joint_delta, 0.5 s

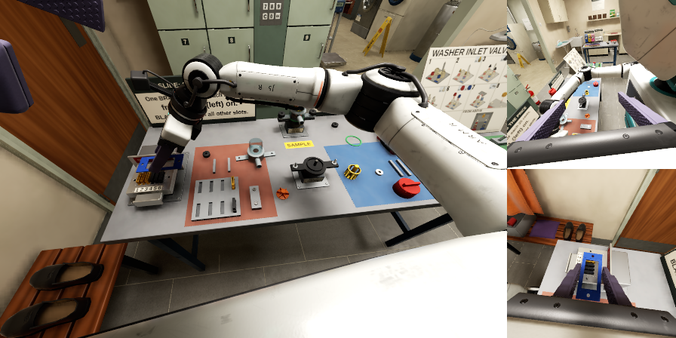R joints 87 11 -85 83 -84 55 -14, 487 162 121, 7 64 -77, 99 -11 0, 51. L joints 76 41 -13 123 -60 87 9, 295 73 427, 7 -89 -45, -100 -9 2, 128. Torso joints 370. Base. Head -13 52. Camera 144 -17 452, 61 -14 -78, -22 -98 0

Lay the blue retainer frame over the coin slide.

R475415481419478474494492 L499500500500500500500500 B500500500
